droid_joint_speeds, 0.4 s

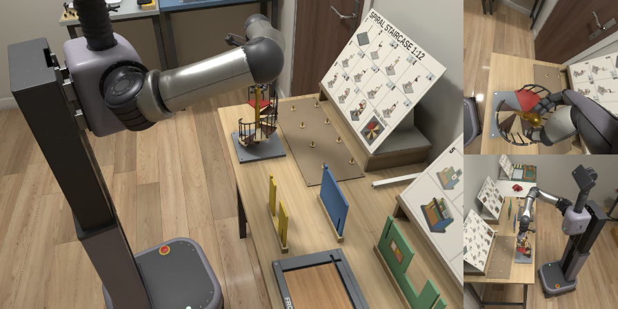R joints 110 29 70 102 97 69 -133, 453 3 224, -39 -17 -90, 83 37 -43, 31, tips 13 17 105, 20 61 105, 6 61 105, -9 34 55. Torso joints 831. Base. Camera -18 -874 856, 29 68 -67, 90 -43 -5

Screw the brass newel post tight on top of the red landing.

[-0.01, -0.01, 0.01, -0.02, 0.02, -0.01, -0.14, 0.61, 0.000, 0.000, 0.000, 0.000, 0.000, 0.000, 0.000, 0.000, 0.000, 0.000, 0.000, 0.000, 0.000, 0.000, 0.000, 0.000]
